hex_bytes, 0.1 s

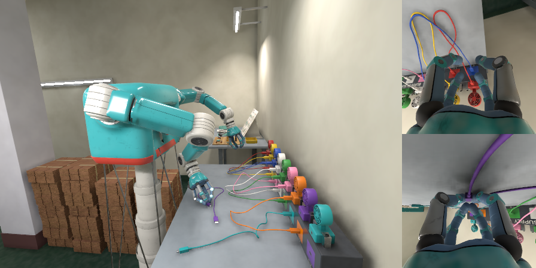R 9 446 792, 41 71 -57, 87 -50 0, 8, tips 0 -15 121, 13 0 121, 0 7 117, -6 0 117. L 220 332 1235, 32 94 -14, -32 24 91, 35, tips 0 24 123, 24 0 123, 0 -24 123, -24 0 123. Base. Camera 465, -1 19 98, 100 5 0

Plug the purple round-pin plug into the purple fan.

800800800800800800FFF80080B7E77F08007D08007EF7DB80C8007E3800800800800800800B8F800800800800800800800800800800800800800800800
